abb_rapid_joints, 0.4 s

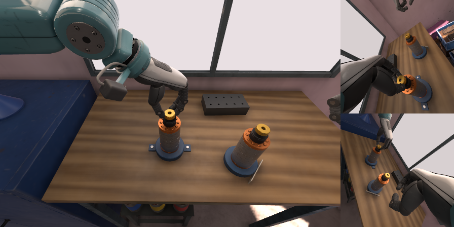R joints 156 92 -97 141 111 -85 26, 333 -284 1076, 0 0 -100, 87 50 0, 5, tips 18 33 106, 18 62 107, 6 43 74. L joints 125 33 -95 117 95 -54 24, 440 8 1014, 1 0 -100, -44 90 0, 17, tips 14 -29 124, 21 -64 126, 4 -58 124. Torso joints 212. Base. Head 1 46. Camera 190 2 1266, 69 1 -72, 2 -100 0
T_ROB_R: MoveAbsJ [155.5,91.8,-96.7,141.2,111.3,-85.1,25.8], vmax, fine, tool0;
T_ROB_R: g_MoveTo 4.8;
T_ROB_R: Set_thumb [18.1,32.8,106.1];
T_ROB_R: Set_index [18.4,61.6,107.5];
T_ROB_R: Set_middle [5.9,43.5,73.9];
T_ROB_L: MoveAbsJ [124.7,33.0,-95.0,117.3,95.3,-53.6,24.2], vmax, fine, tool0;
T_ROB_L: g_MoveTo 17.1;
T_ROB_L: Set_thumb [14.3,-28.9,123.9];
T_ROB_L: Set_index [20.5,-63.6,125.8];
T_ROB_L: Set_middle [4.1,-58.3,124.5];
Set_torso [212.1];
Set_base [0.0,0.0,0.0];
Set_head [1.0,46.1];

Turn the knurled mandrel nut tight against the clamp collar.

T_ROB_R: MoveAbsJ [155.6,91.9,-96.6,141.2,111.4,-85.2,25.8], vmax, fine, tool0;
T_ROB_R: g_MoveTo 4.9;
T_ROB_R: Set_thumb [18.0,32.8,106.1];
T_ROB_R: Set_index [19.0,61.2,107.3];
T_ROB_R: Set_middle [5.8,43.8,74.0];
T_ROB_L: MoveAbsJ [121.5,33.1,-92.4,114.2,101.6,-54.3,10.6], vmax, fine, tool0;
T_ROB_L: g_MoveTo 0.0;
T_ROB_L: Set_thumb [13.8,-51.0,115.9];
T_ROB_L: Set_index [20.2,-45.3,119.0];
T_ROB_L: Set_middle [4.1,-57.0,124.4];
Set_base [0.1,-0.1,0.0];
